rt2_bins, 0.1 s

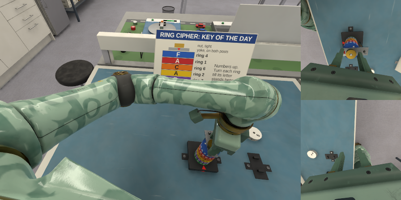R 339 -423 188, 0 -1 -100, -84 -54 1, 41. L 367 -68 139, -1 -1 -100, 100 5 -1, 42. Base. Head 25 51. Camera 132 32 558, 57 27 -77, 42 -91 0

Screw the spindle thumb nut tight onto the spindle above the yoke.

0 128 128 128 128 128 128 160 128 128 128 129 129 170 158 128 128 128 128 128
